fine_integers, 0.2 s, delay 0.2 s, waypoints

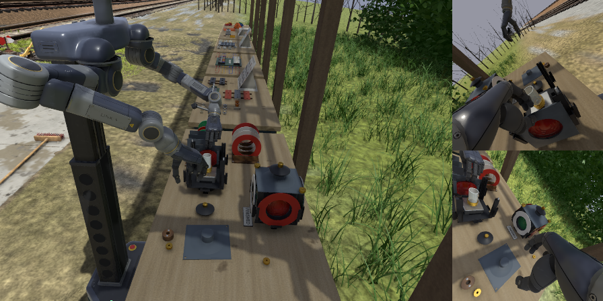R 364 -318 301, 0 -1 -100, 87 50 0, 58, tips 15 10 124, 24 83 125, 6 83 125, -10 40 66, -21 39 59. L 396 143 179, -7 -22 -97, -10 97 -21, 16, tips 15 -31 125, 24 -62 126, 7 -62 125, -10 -41 65, -21 -39 59. Base. Camera 480 -1100 841, 0 87 -48, 100 2 5
36445,-31785,30093,15760,27145,-109,5775,1469,1027,12424,2404,8297,12543,619,8306,12510,-1001,4042,6583,-2127,3888,5932,39556,14349,17889,1379,-30357,3318,1599,1529,-3083,12451,2370,-6169,12561,670,-6194,12536,-959,-4066,6531,-2115,-3905,5909,0,0,0

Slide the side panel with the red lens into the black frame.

36441,-31752,30104,15759,27143,-115,5721,1474,1035,12426,2402,8314,12544,616,8312,12507,-1002,4016,6549,-2096,3887,5945,39573,14416,18521,1381,-30357,3318,2289,1529,-2783,12451,2369,-6570,12561,670,-6594,12536,-961,-4065,6545,-2085,-3891,5898,0,18,8
